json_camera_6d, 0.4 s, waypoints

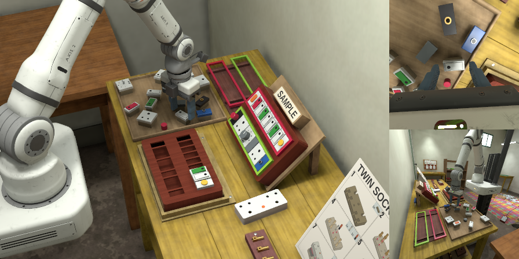R -34 -55 1873, 5 75 65, 73 42 -54, 59. Base. Camera 1225, -6 -76 -65
{"arm": {"position": [-0.034, -0.055, 1.873], "rotation": [0.685, -0.505, 0.526, 0.727, 0.420, -0.543], "gripper": 0.059}, "base": [0.000, 0.000, 0.000]}

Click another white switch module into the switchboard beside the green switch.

{"arm": {"position": [-0.034, -0.049, 1.879], "rotation": [0.684, -0.506, 0.525, 0.727, 0.420, -0.543], "gripper": 0.019}, "base": [0.000, 0.000, 0.000]}
